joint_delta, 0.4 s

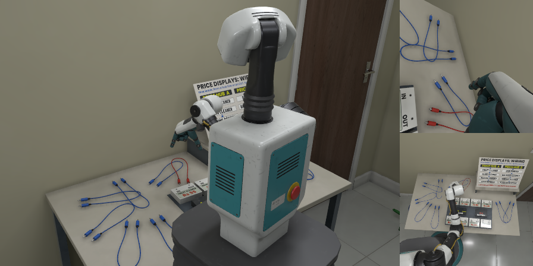R joints 27 17 104 26 -92 -30, 542 -299 202, 11 -20 -97, 83 55 -2, 72, tips 15 -12 123, 15 106 124, 6 44 74, -10 40 66, -21 39 60. Torso joints 428. Base. Camera -464 629 899, 64 -64 -42, -70 -71 2

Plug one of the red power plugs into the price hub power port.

R511516431562563316499t500500500i500500500m500500500r500500500l501499500
